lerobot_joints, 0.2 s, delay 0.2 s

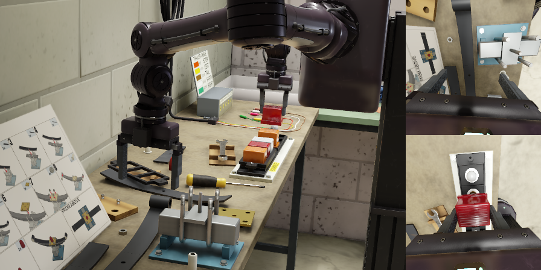R joints 78 107 -92 102 -76 1 -5, 282 -559 134, 0 1 -100, -100 -2 0, 62. L joints 124 73 -134 116 -75 3 -148, 395 351 165, 0 0 -100, -99 14 0, 110. Torso joints 824. Base. Camera -37 1607 609, 24 -94 -25, -96 -26 5
{"right_j1.pos": 78.4, "right_j2.pos": 106.5, "right_j3.pos": -92.4, "right_j4.pos": 102.3, "right_j5.pos": -76.0, "right_j6.pos": 0.8, "right_j7.pos": -5.2, "right_grip.pos": 56, "left_j1.pos": 123.9, "left_j2.pos": 73.4, "left_j3.pos": -134.1, "left_j4.pos": 116.5, "left_j5.pos": -75.4, "left_j6.pos": 3.0, "left_j7.pos": -148.2, "left_grip.pos": 100, "t1.pos": 823.7, "forward.pos": 0.0, "left.pos": 0.0, "turn_left.pos": 0.0}

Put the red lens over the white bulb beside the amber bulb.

{"right_j1.pos": 76.1, "right_j2.pos": 106.5, "right_j3.pos": -91.0, "right_j4.pos": 101.4, "right_j5.pos": -75.0, "right_j6.pos": 1.0, "right_j7.pos": -5.0, "right_grip.pos": 54, "left_j1.pos": 123.9, "left_j2.pos": 73.4, "left_j3.pos": -134.1, "left_j4.pos": 116.5, "left_j5.pos": -75.5, "left_j6.pos": 2.9, "left_j7.pos": -148.2, "left_grip.pos": 100, "t1.pos": 823.6, "forward.pos": 0.0, "left.pos": -0.1, "turn_left.pos": 0.0}
